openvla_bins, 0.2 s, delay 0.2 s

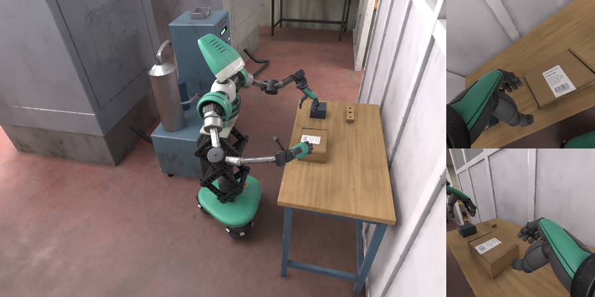R 430 -6 1669, 31 1 95, 86 -42 -28, 50, tips 15 15 125, 21 79 126, 4 79 125, -12 80 122, -28 82 109. L 536 -256 1925, -9 82 57, -95 -23 19, 70, tips 15 -4 124, 21 -89 126, 4 -89 126, -12 -90 121, -27 -90 109. Base. Camera 1302, -9 -77 -63

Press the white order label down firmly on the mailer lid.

done
